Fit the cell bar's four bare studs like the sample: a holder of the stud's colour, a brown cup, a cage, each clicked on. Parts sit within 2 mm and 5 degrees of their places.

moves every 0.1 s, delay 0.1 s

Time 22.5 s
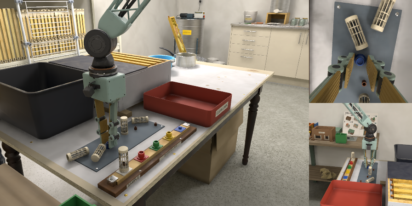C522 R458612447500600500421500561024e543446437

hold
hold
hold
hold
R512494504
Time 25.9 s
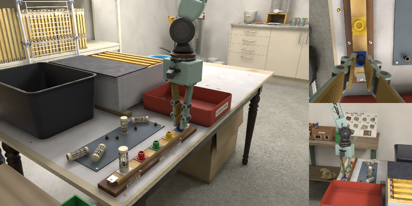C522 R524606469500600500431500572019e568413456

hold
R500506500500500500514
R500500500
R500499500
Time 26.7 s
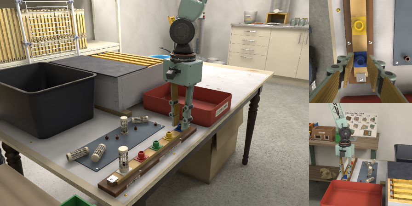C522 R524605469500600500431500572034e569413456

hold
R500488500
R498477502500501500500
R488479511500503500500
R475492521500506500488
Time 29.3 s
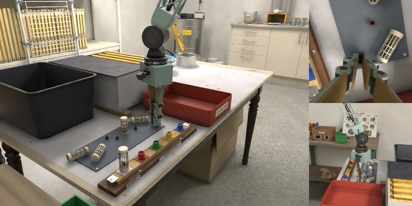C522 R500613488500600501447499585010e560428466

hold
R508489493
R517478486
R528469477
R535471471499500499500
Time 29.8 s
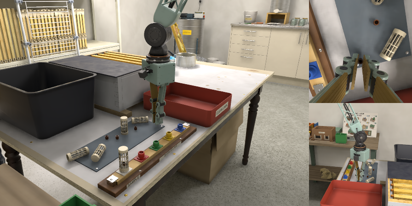C522 R505607485498600501447498585010e565419462

R541476467
R540482467498500498500
R531495475
R519505485
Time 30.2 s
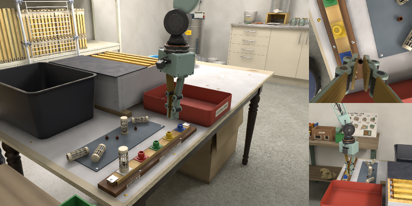C522 R521598471497600501447498585010e573407455

R508508494
R502504498
hold
hold
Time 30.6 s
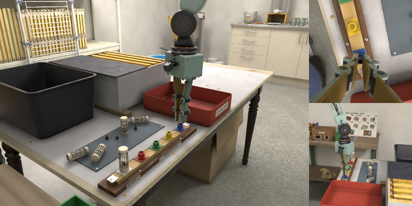C522 R524600469500600500447500585010e572408455

hold
R500502499
R500505499
R499506499
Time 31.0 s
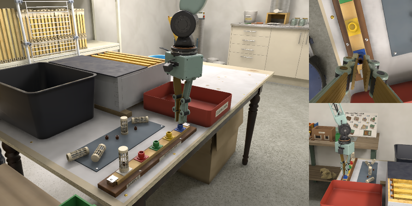C522 R524601469500600500447500585010e572409455

R499506500
R500507500
R500508500
R500507500
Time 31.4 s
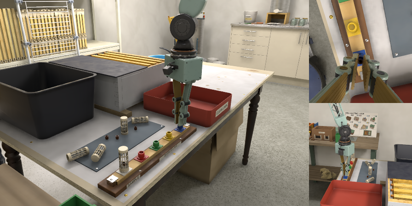C522 R524602469499600500447500585010e571410455

R500507500501500499500
hold
hold
R500503500499500501511
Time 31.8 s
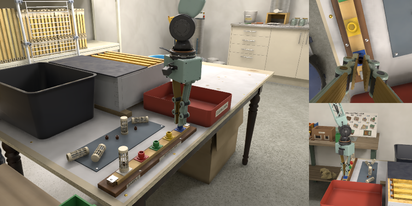C522 R524602469500600501447499585010e570410455

R500500499
hold
hold
R500499501
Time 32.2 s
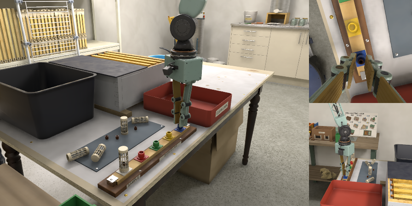C522 R524603468500600500447500585022e570410455

hold
R500499500
hold
hold
hold
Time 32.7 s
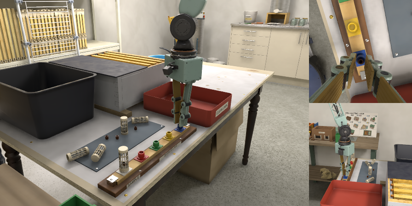C522 R524602468500600500447500585022e571410455

R496489501
R490479503
R476480506
R462493510
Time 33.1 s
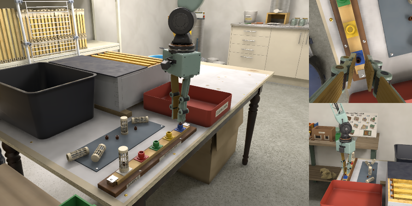C522 R519596470500600500447499585022e573407454

R453504512
R453508512
R454511512
R454514512
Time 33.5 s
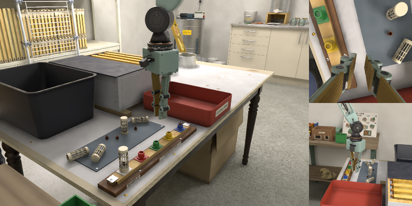C522 R500598475502600500447501585022e565417456

R454515512
R456515512500500502500
R466513509
R477510506
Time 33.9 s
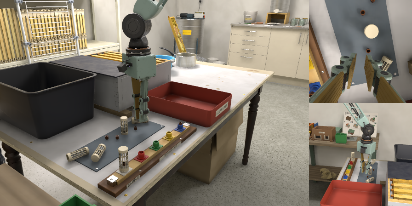C522 R483604479502600499447502585022e556431458

R489505503
hold
hold
hold
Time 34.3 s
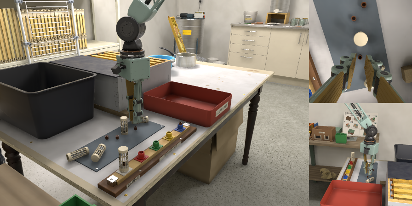C522 R480605480501600500447501585022e555432459

R500509499
R500517499501500501500
R500520499
R501515500500500501478
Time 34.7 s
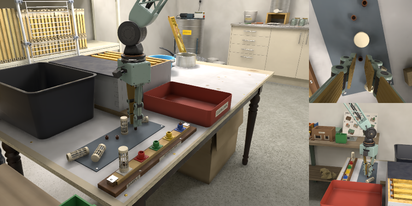C522 R480611480500600500447500585022e553435459

R500508501
hold
hold
R500500500
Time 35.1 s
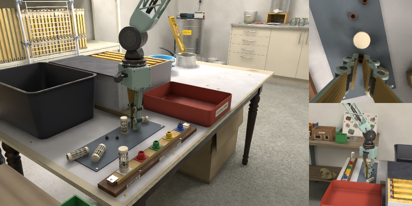C522 R480613480499600500447500585011e552437459

hold
hold
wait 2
R506489494
R514478488
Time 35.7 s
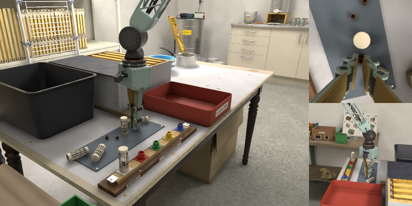C522 R480613480499600500447500585010e553435459

R526472478500499500500
R535476471500498499500
R540482467500498498500
R541486465499497498500
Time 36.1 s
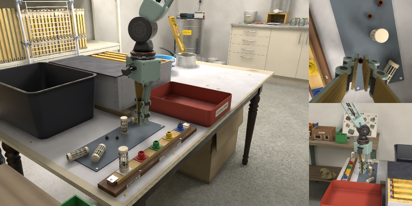C522 R492602470497600501446498584010e562420451

R541492465
R540495466499498497500
R532499473
R521503483
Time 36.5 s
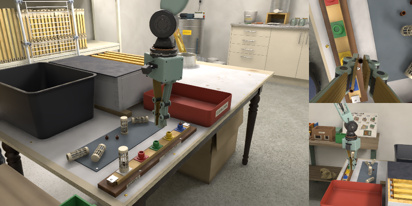C522 R508599456497600501443497582010e567411443

R509504492
R503502498
hold
R500500501499500500500
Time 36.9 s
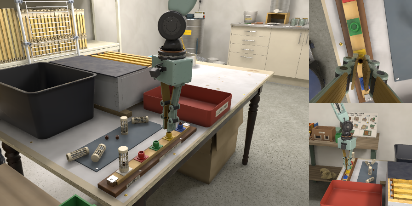C522 R512600453500600500443499582010e567411443

R500500500
hold
R500501499
R500504500
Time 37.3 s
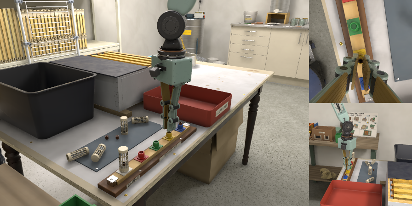C522 R512600453499600500443500582010e567411443

R500506500
R500507500
R500506500
R500507500
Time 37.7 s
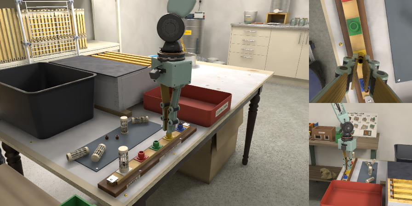C522 R512602453500600500443500582010e566413443

R500508500
R500508500
hold
hold
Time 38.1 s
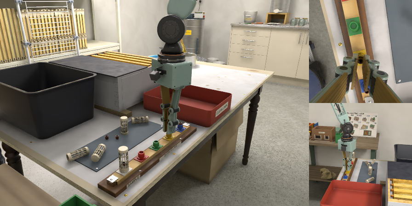C522 R512602453500600500443500582010e565413443

R500504499500500500511
R500501499
R500500500
hold
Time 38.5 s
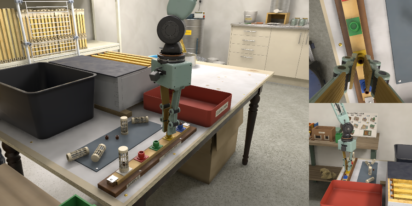C522 R512603452500600500443500582022e565413443

hold
hold
hold
hold
R496487498
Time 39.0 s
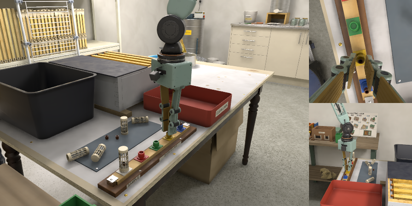C522 R512603453500600500443500582022e565413443

R489475497
R472475495
R455488495
R446500498
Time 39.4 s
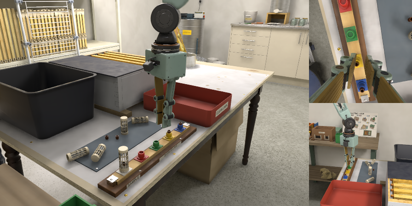C522 R502594451500600500443500582022e566411441

R444505502
R445511508
R446515512
R449517518
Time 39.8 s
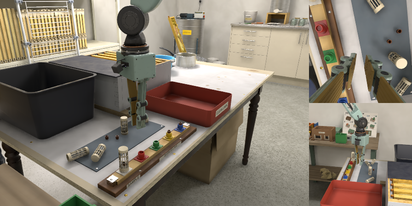C522 R479598454502600500443501582022e556425442

R453518521
R465517518
R478514513
R490508507
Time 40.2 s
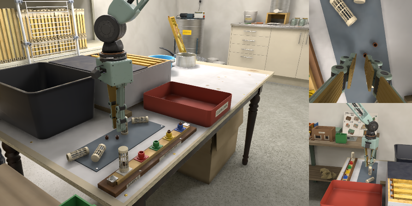C522 R464604460502600499443502582022e548439446

R497504503
hold
hold
R500509500501500501500
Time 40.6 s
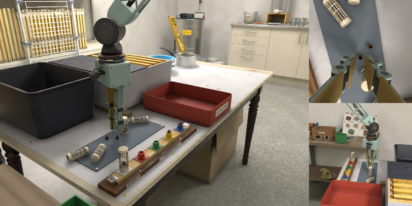C522 R463605461500600500443500582022e548439446

R500517500
R500520500
R500515501500500501478
R500508500
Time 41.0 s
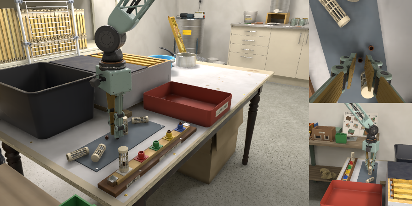C522 R463612461499600500443499582022e546443446

R500504500
hold
hold
hold
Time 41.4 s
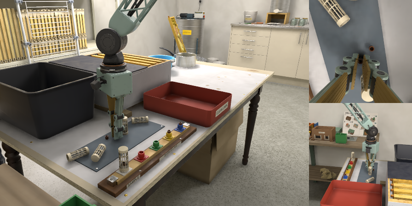C522 R463613461499600500443499582010e546444446

R500500500
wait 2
R500487500
R502474499
R514466491
R526473482
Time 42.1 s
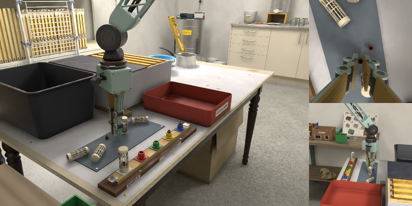C522 R464606461498600500443499582010e550436445

R536482476
R540490473
R542497472499500497500
R543499471
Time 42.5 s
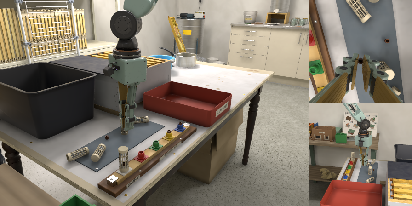C522 R479599451497600501443497582010e557422439

R543501472
R541502472
R532503478
R521503486
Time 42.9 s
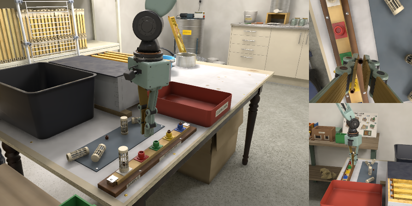C522 R496599439497600501443498582010e562415432

R510502494
hold
R500500500
hold
